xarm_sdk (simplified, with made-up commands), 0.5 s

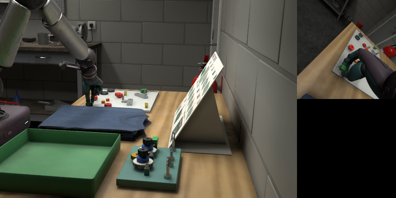R 314 365 30, 0 0 -100, -6 100 0, 14, tips 15 31 125, 24 58 126, 6 60 125, -10 40 66, -21 39 59. Base. Camera 735 -1097 412, -11 97 -24, 99 12 2
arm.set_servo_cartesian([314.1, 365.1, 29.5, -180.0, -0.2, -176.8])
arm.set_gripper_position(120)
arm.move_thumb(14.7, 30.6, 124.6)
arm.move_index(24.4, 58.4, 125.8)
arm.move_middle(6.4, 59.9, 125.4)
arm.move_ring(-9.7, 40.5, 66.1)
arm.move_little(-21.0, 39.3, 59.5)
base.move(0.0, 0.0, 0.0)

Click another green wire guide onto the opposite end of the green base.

arm.set_servo_cartesian([319.2, 354.7, 45.1, -180.1, 0.1, -178.2])
arm.set_gripper_position(0)
arm.move_thumb(15.7, 44.3, 120.7)
arm.move_index(23.3, 52.6, 123.8)
arm.move_middle(5.6, 55.6, 123.2)
arm.move_ring(-9.7, 40.5, 61.3)
arm.move_little(-20.3, 40.3, 54.9)
base.move(0.0, -0.1, 0.0)
